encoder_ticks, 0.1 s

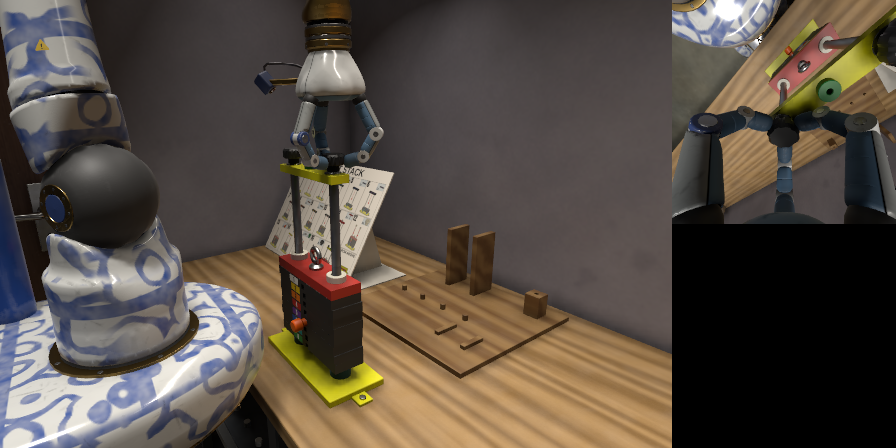R joints 57 -18 44 123 13 70 -35, 344 -14 341, 1 0 -100, 96 28 1, 28, tips 0 -22 132, 19 10 132, -18 12 132. Torso joints 577. Base. Camera 31 -518 431, 51 81 -28, 84 -54 -3
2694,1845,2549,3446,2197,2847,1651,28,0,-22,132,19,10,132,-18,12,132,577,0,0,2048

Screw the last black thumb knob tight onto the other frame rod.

2779,1814,2601,3446,2236,2860,1915,13,0,-10,124,0,0,118,1,-1,118,578,0,0,2048
